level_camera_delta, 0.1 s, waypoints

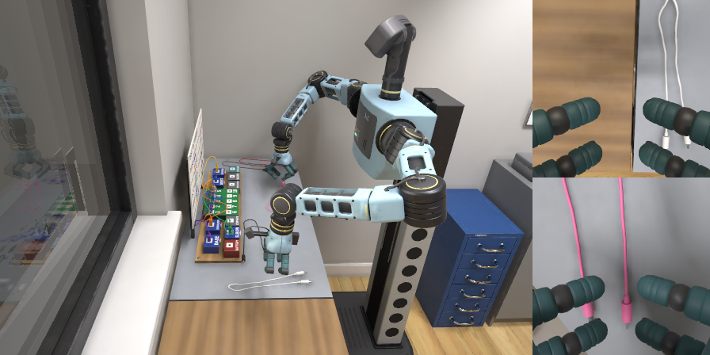R 94 809 1454, 3 100 -6, -91 5 40, 20, tips 19 -18 109, 19 18 109, -19 18 110, -19 -18 109. L 44 719 798, -12 99 -1, -6 0 100, 27, tips 19 22 109, 19 -21 109, -19 -22 109, -19 21 109. Base. Camera 854, 2 48 88, 100 -4 0

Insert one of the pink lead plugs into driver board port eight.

R500512507506500503501t500499500i500501500m500501500r500500500 L500501499500500500501t500500500i500499500m500499500r500500500
